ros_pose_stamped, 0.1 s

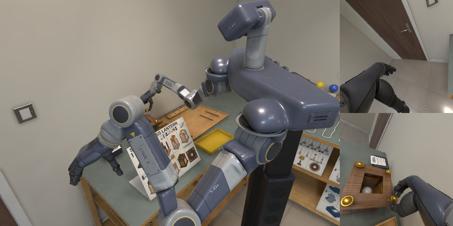R 450 -651 239, 0 0 -100, 100 7 0, 18, tips 15 29 124, 24 62 125, 6 62 125, -10 43 56, -22 42 50. L 535 209 504, 0 0 -100, -100 0 0, 96, tips 15 12 123, 21 -106 124, 4 -106 125, -13 -107 122, -28 -104 102. Base. Camera 338 689 963, -3 -87 -49, -100 6 -4
right_pose: {position: {x: 0.4502, y: -0.6511, z: 0.2388}, orientation: {x: 0.680, y: 0.733, z: 0.001, w: 0.000}}
right_gripper: {position: 0.0179}
right_thumb: {thumb_x: 0.0150, thumb_y: 0.0289, thumb_z: 0.1240}
right_index: {index_x: 0.0240, index_y: 0.0615, index_z: 0.1252}
right_middle: {middle_x: 0.0061, middle_y: 0.0621, middle_z: 0.1249}
right_ring: {ring_x: -0.0100, ring_y: 0.0432, ring_z: 0.0556}
right_little: {little_x: -0.0220, little_y: 0.0419, little_z: 0.0504}
left_pose: {position: {x: 0.5352, y: 0.2091, z: 0.5044}, orientation: {x: 0.707, y: -0.707, z: -0.001, w: 0.000}}
left_gripper: {position: 0.0960}
left_thumb: {thumb_x: 0.0150, thumb_y: 0.0120, thumb_z: 0.1231}
left_index: {index_x: 0.0211, index_y: -0.1057, index_z: 0.1242}
left_middle: {middle_x: 0.0040, middle_y: -0.1062, middle_z: 0.1253}
left_ring: {ring_x: -0.0125, ring_y: -0.1069, ring_z: 0.1216}
left_little: {little_x: -0.0281, little_y: -0.1044, little_z: 0.1022}
base: {forward: 0.0000, left: 0.0000, turn_left: 0.000}

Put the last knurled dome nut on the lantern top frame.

right_pose: {position: {x: 0.4504, y: -0.6504, z: 0.2365}, orientation: {x: 0.680, y: 0.733, z: 0.000, w: 0.000}}
right_gripper: {position: 0.0030}
right_thumb: {thumb_x: 0.0163, thumb_y: 0.0399, thumb_z: 0.1210}
right_index: {index_x: 0.0228, index_y: 0.0560, index_z: 0.1233}
right_middle: {middle_x: 0.0060, middle_y: 0.0568, middle_z: 0.1229}
right_ring: {ring_x: -0.0103, ring_y: 0.0426, ring_z: 0.0558}
right_little: {little_x: -0.0214, little_y: 0.0415, little_z: 0.0506}
left_pose: {position: {x: 0.5350, y: 0.2092, z: 0.5045}, orientation: {x: 0.707, y: -0.707, z: -0.001, w: 0.000}}
base: {forward: 0.0000, left: -0.0001, turn_left: 0.000}
